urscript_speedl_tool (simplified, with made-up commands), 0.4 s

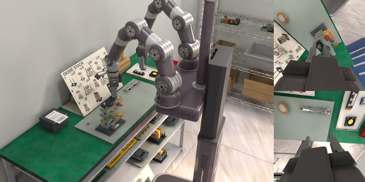R 40 1121 2017, 0 100 1, 30 -1 95, 63. L -132 1110 1654, 0 100 -1, 18 -1 -98, 23. Base. Camera 1324, 0 55 83, 100 0 0

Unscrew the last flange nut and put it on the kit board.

right: speedl(in_tool([0.000, 0.000, 0.000, 0.00, 0.00, 0.00]), a=5)
right: rq_move(85)
left: speedl(in_tool([-0.002, -0.001, -0.001, 0.00, 0.00, -0.27]), a=5)
left: rq_move(255)
set_base([0.000, 0.000, 0.000])
